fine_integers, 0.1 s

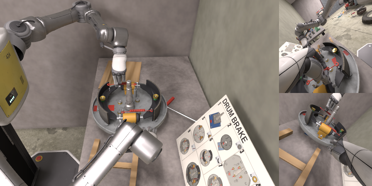R 632 -194 79, 0 1 -100, 17 99 1, 39, tips 31 105 101, 29 155 105, 5 166 110, -19 156 105. L 524 153 164, 0 0 -100, 0 100 0, 0, tips 18 -41 122, 20 -62 123, 7 -48 67, -11 -47 60. Base. Camera 584 -663 804, 5 76 -65, 100 -6 0
63223,-19383,7880,2659,31275,133,3901,3051,10489,10077,2916,15459,10490,458,16561,10987,-1941,15608,10542,52447,15301,16359,-31,-31382,58,0,1809,-4074,12175,1968,-6203,12277,722,-4834,6745,-1065,-4657,6046,0,0,0

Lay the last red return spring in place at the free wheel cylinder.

63234,-19427,7768,2685,31294,-15,3729,3074,10498,10094,2916,15498,10473,405,16209,11373,-1914,15564,10615,52468,15346,16165,36,-31377,58,0,2113,-6677,10832,2373,-3823,10820,722,-4835,6786,-1063,-4595,6055,-1,-3,-2
